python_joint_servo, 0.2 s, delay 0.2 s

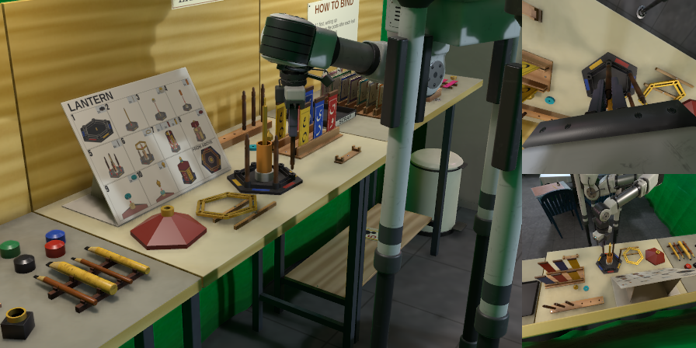R joints -97 106 90 141 -101 -77 -103, 514 129 143, 0 0 -100, -86 51 0, 11. Torso joints 675. Base. Camera -784 1062 677, 78 -50 -38, -54 -84 0
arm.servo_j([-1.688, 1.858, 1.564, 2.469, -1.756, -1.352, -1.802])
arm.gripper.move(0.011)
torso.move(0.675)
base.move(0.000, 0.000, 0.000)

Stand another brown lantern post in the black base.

arm.servo_j([-1.675, 1.838, 1.616, 2.471, -1.702, -1.335, -1.816])
arm.gripper.move(0.000)
